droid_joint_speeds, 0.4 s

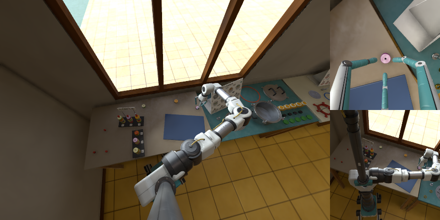R joints 66 96 -88 76 -82 69 -27, 340 -685 63, 0 1 -100, -100 -9 0, 54, tips 0 -34 199, 29 17 199, -29 17 199. Torso joints 446. Base. Camera 32 -50 1092, 40 -26 -88, -55 -83 -1

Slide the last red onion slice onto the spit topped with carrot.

[-0.04, -0.03, -0.03, -0.04, 0.03, -0.07, -0.03, 0.69, 0.000, 0.000, 0.000, 0.000, 0.000, 0.000, 0.000, 0.000, 0.000, 0.000, 0.000, 0.000, 0.000]
